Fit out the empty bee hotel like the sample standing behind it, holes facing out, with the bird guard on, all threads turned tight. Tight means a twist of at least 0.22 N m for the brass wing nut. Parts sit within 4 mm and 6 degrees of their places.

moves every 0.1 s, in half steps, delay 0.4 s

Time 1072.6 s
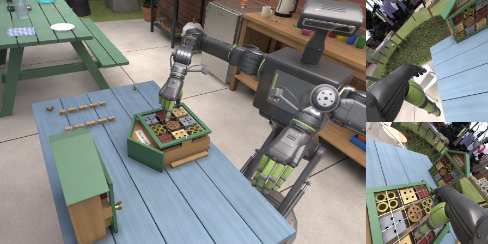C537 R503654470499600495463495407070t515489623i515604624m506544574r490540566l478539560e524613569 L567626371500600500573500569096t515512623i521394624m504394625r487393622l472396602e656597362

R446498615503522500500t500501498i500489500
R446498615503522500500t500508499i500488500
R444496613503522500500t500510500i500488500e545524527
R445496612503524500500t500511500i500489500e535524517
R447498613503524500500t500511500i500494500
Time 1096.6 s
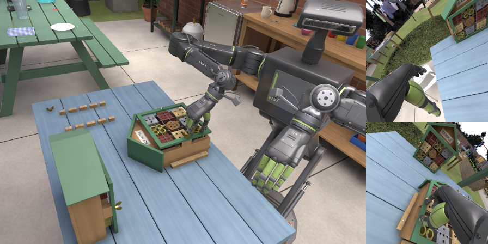C537 R527661450500600500412500453019t515521624i515568625m506543574r490540566l479539559e507605526 L567626371500600500573500569096t515512623i521394624m504394625r487393622l472396602e657596362

R489498492i499507501
R486498495i499507501
R486500499i499507501
R486500502i499507501
R486498505i498506501
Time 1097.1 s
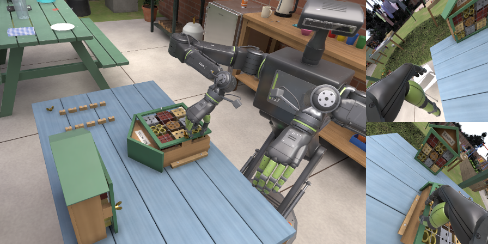C537 R526661446500600500412500452019t515522624i516568625m506543574r490540566l479539559e507605522 L567626370500600500573500569096t515512623i521394624m504394625r487393622l472396602e657596362

R487498508
R487498510i498504500
R490498513i499502500
R494498515i499501500
R495498516
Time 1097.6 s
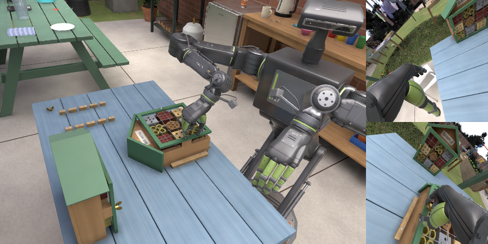C537 R522661446500600500412500452021t515522624i515573626m506543574r490540566l479539559e507605524 L567626371500600500573500569096t515512623i521394624m504394625r487393622l472396602e657596362

R497500518
R500500520i500500499
R505500519i500498499
R507498518
R509498514i500496500
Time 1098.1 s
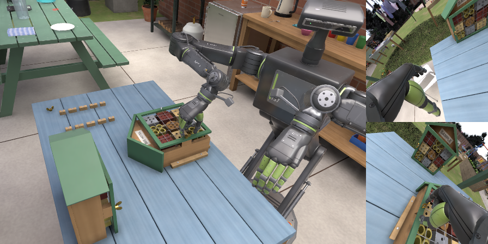C537 R520661448500600500412500452022t515521624i515575626m506543574r490540566l479539559e507606528 L567627370500600500573500569096t515512623i521394624m504394625r487393622l472396602e657596362

R513498512i500495500
R516498509i500494500
R518498506i500493499e500492493
R520500503i500492499
R520500500i501491499
